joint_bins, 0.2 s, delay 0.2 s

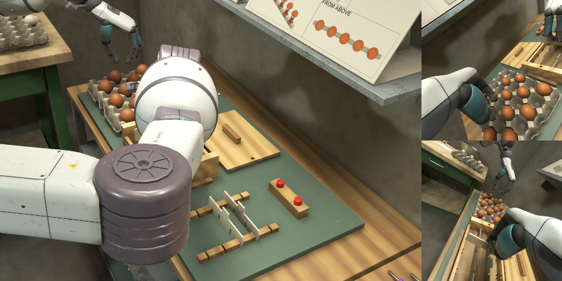R joints 117 46 -94 104 97 -46 -16, 724 -47 148, 2 4 -100, 35 94 5, 0, tips 21 49 153, 30 66 155, 6 68 154. L joints 95 60 -61 103 72 -64 13, 781 292 173, 0 0 -100, -89 46 0, 19, tips 21 -39 153, 29 -78 155, 5 -78 154. Torso joints 417. Base. Camera 258 -919 801, 47 66 -58, 83 -56 2

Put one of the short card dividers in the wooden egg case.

122 119 133 117 136 122 105 0 128 128 128 128 128 128 128 128 128 128 128 128 128 128 128 128 41 128 128 128 128 128 128 128 128 128 128 128 128 128
